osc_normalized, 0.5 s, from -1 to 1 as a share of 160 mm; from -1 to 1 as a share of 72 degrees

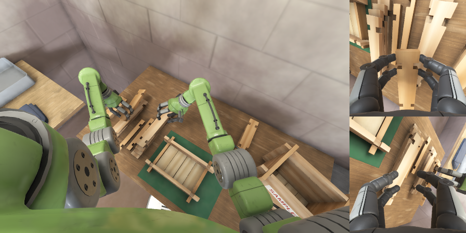R 469 152 154, -16 56 -81, -19 79 58, 38, tips 19 -27 146, 18 27 146, -18 26 147, -18 -27 146. L 463 370 103, -8 -40 -92, 17 90 -40, 44, tips 18 29 146, 18 -30 146, -18 -30 146, -18 30 146. Base. Head 13 60. Camera 100 17 840, 48 11 -87, 22 -97 0

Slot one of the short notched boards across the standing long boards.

[0.377, 0.255, 0.011, 0.109, 0.009, -0.167, 0.40, 0.000, 0.000, 0.000, 0.000, 0.000, 0.000, 0.000, 0.000, 0.000, 0.000, 0.000, 0.000, 0.027, -0.660, 0.110, -0.240, 0.024, 0.124, 0.54, 0.000, 0.000, 0.000, 0.000, 0.000, 0.000, 0.000, 0.000, 0.000, 0.000, 0.000, 0.000, 0.000, 0.000, 0.000, 0.000, 0.000]
